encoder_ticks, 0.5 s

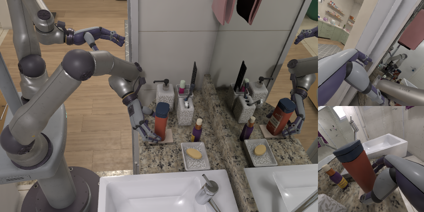R joints -25 43 101 98 -84 22, 529 -216 46, 76 -31 -57, -38 -93 -1, 82, tips 17 2 137, 27 101 138, 6 101 138, -11 29 81. L joints -59 -3 133 79 -57 0, 379 42 263, 69 -63 -36, -71 -69 -14, 106, tips 17 12 136, 28 -115 137, 6 -116 138, -18 -116 134. Camera 353 -892 883, 17 68 -71, 98 -20 5
1758,2532,3199,3160,1089,2302,82,17,2,137,27,101,138,6,101,138,-11,29,81,1379,2015,3561,2946,1394,2044,106,17,12,136,28,-115,137,6,-116,138,-18,-116,134

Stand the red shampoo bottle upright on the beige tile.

1753,2519,3228,3148,1101,2311,85,17,1,137,27,102,138,5,102,138,-11,30,88,1379,2015,3561,2946,1394,2044,106,17,12,136,28,-115,137,5,-116,138,-18,-116,134
